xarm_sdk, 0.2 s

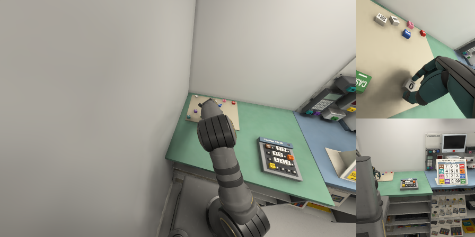R 564 70 26, 0 0 -100, 71 -70 0, 16, tips 13 19 104, 13 59 105, 5 37 62. Base. Camera 14 179 638, 62 16 -77, 26 -97 0
arm.set_servo_cartesian([563.9, 70.1, 25.8, -180.0, -0.1, 45.3])
arm.set_gripper_position(170)
arm.move_thumb(12.5, 19.4, 104.3)
arm.move_index(12.6, 59.3, 105.1)
arm.move_middle(5.5, 37.1, 61.8)
base.move(0.0, 0.0, 0.0)

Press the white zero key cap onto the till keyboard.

arm.set_servo_cartesian([563.8, 70.9, 25.4, -180.0, -0.1, 45.3])
arm.set_gripper_position(0)
arm.move_thumb(12.5, 25.4, 104.3)
arm.move_index(12.6, 52.3, 105.1)
arm.move_middle(5.3, 37.2, 61.4)
